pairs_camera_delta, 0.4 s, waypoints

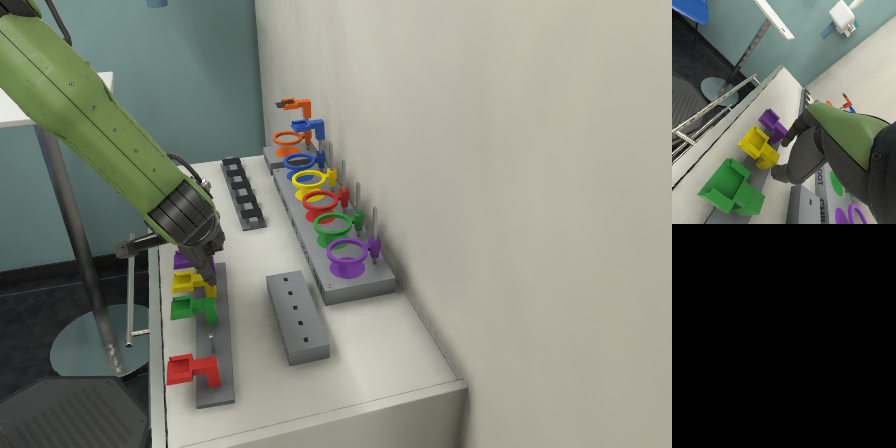R -201 69 880, 17 74 65, -27 -60 75, 20, tips 15 23 124, 15 71 126, 6 44 75, -10 41 66. Base. Camera 602, 0 -84 -54

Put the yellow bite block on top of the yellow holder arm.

position x=-1 y=+11 z=+6 rotation rx=-1.8 ry=+3.3 rz=-1.8 grip=-1 thumb thumb_x=+0 thumb_y=+0 thumb_z=+0 index index_x=+0 index_y=+0 index_z=+0 middle middle_x=+0 middle_y=+0 middle_z=-1 ring ring_x=+0 ring_y=+0 ring_z=-1 | base forward=+0 left=+0 turn_left=+0.0
